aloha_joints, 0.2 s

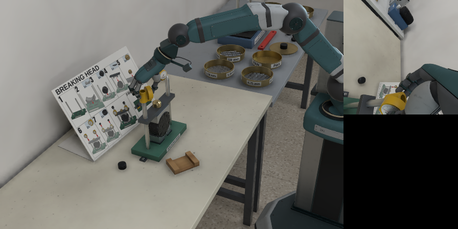R joints 53 33 67 39 -29, 478 -557 267, -16 -28 -95, 87 -50 1, 36, tips 15 21 124, 21 72 125, 4 72 125. Torso joints 546. Base. Camera 1469 223 1013, -69 -47 -56, -53 84 -5
[0.923, 0.572, 1.178, 0.674, -0.506, 0.37, 0.015, 0.021, 0.124, 0.021, 0.072, 0.125, 0.004, 0.072, 0.125, 0.546, 0.000, 0.000, 0.000]

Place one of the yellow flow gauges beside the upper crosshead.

[0.923, 0.577, 1.214, 0.634, -0.506, 0.22, 0.015, 0.037, 0.121, 0.021, 0.062, 0.124, 0.004, 0.067, 0.124, 0.546, 0.000, 0.000, 0.000]
